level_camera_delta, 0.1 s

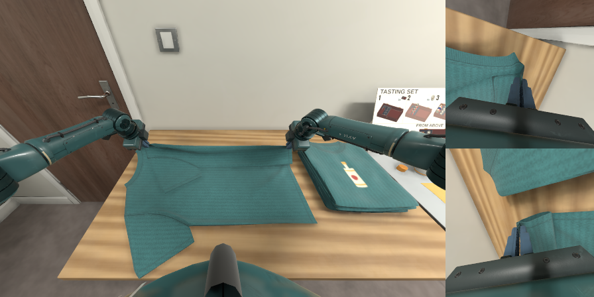R 293 442 547, 1 87 49, 0 49 -87, 5. L -339 439 551, 0 87 49, -1 -49 87, 3. Base. Head 0 40. Camera 526, 0 64 77, 100 0 0

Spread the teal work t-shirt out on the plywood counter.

R500514511499500500502 L499514511500500500497
